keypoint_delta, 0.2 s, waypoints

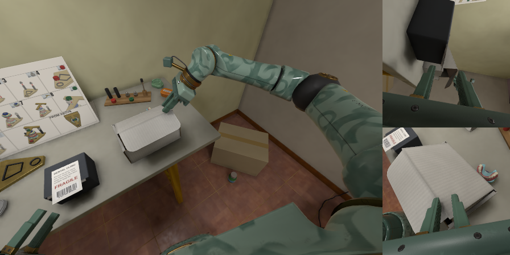R -92 344 395, -66 75 -11, -16 1 99, 20. L -382 438 67, 21 0 98, 1 -100 -1, 38. Base. Camera 519, 0 76 65, 100 0 0

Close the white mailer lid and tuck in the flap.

R500500500499501505500501496 L501502501499505501501496500 B500500500
